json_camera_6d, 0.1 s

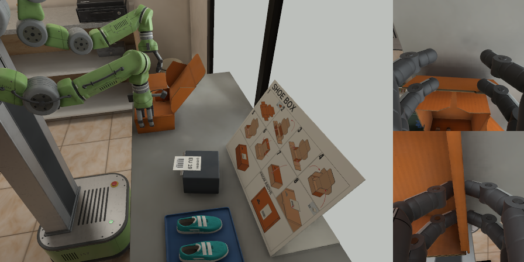R -195 -35 1017, 3 77 63, 10 63 -77, 3, tips 18 -7 145, 18 11 146, -18 14 144, -18 -5 145. L -225 -300 1269, 7 92 39, 98 -14 15, 45, tips 19 30 147, 18 -31 147, -18 -31 147, -18 31 146. Base. Camera 658, -2 -78 -63
{"right": {"position": [-0.195, -0.035, 1.017], "rotation": [0.995, -0.088, 0.055, 0.098, 0.628, -0.772], "gripper": 0.003, "thumb": [0.018, -0.007, 0.145], "index": [0.018, 0.011, 0.146], "middle": [-0.018, 0.014, 0.144], "ring": [-0.018, -0.005, 0.145]}, "left": {"position": [-0.225, -0.300, 1.269], "rotation": [-0.197, -0.369, 0.908, 0.978, -0.141, 0.155], "gripper": 0.045, "thumb": [0.019, 0.030, 0.147], "index": [0.018, -0.031, 0.147], "middle": [-0.018, -0.031, 0.147], "ring": [-0.018, 0.031, 0.146]}, "base": [0.000, 0.000, 0.000]}

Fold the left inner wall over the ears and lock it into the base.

{"right": {"position": [-0.195, -0.034, 1.017], "rotation": [0.995, -0.089, 0.053, 0.097, 0.629, -0.772], "gripper": 0.000, "thumb": [0.019, 0.019, 0.128], "index": [0.018, -0.030, 0.117], "middle": [-0.018, -0.013, 0.129], "ring": [-0.018, 0.019, 0.132]}, "left": {"position": [-0.224, -0.296, 1.247], "rotation": [-0.336, -0.329, 0.882, 0.939, -0.190, 0.287], "gripper": 0.045, "thumb": [0.019, 0.031, 0.147], "index": [0.018, -0.031, 0.147], "middle": [-0.018, -0.031, 0.146], "ring": [-0.018, 0.031, 0.147]}, "base": [0.000, 0.000, 0.000]}
